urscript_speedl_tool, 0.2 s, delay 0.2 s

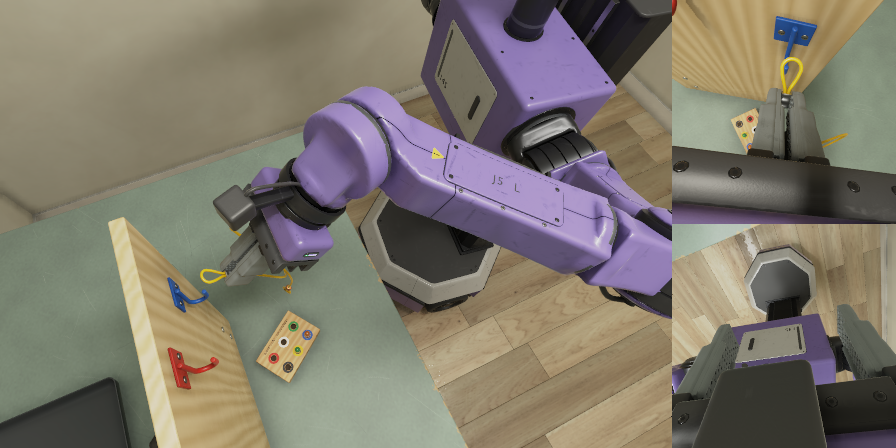R 26 289 609, 0 100 0, -27 0 96, 94. L -102 430 152, -60 74 -28, -42 0 91, 8. Base. Camera 756, 2 90 44, 100 -2 0

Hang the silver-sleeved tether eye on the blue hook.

speedl(in_tool([0.000, 0.000, 0.000, 0.00, 0.00, 0.00]), a=5) # right
rq_move(0) # right
speedl(in_tool([0.000, 0.000, 0.000, 0.00, 0.00, 0.00]), a=5) # left
rq_move(255) # left
set_base([0.000, 0.000, 0.00])
